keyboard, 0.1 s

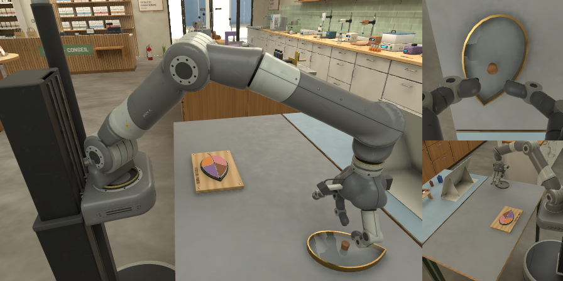R 323 495 491, 0 100 0, -8 0 100, 30, tips 0 -28 158, 30 125 157, 0 25 160, -30 123 159. Base. Camera 570, -1 44 90, 100 3 0

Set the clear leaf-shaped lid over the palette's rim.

> f8 w1 q1
